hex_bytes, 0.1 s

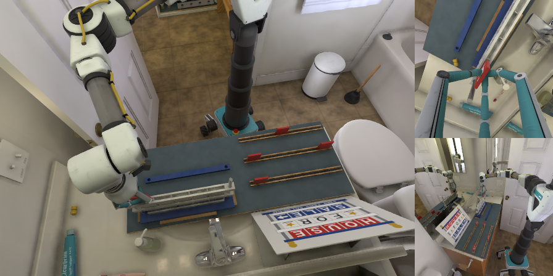R -242 692 162, -1 100 4, 15 4 -99, 3, tips 0 -10 198, 4 5 197, -4 5 197. Base. Camera 945, -4 88 47, 100 5 0

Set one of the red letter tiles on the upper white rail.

7FF7FD820800800800E83800800800800800800800800800800800800
